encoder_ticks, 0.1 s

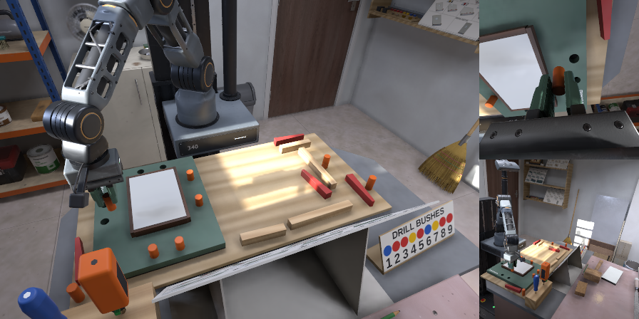R joints 38 29 97 0 55 -38, 437 -290 970, 0 1 -100, 0 -100 -1, 18. Torso joints 505. Base. Camera 932 -168 1420, -72 28 -63, 35 94 1
2477,2377,3150,2053,2669,1616,18,505,0,0,2048

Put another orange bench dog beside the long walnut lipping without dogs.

2508,2417,3131,2048,2645,1587,12,505,0,0,2048
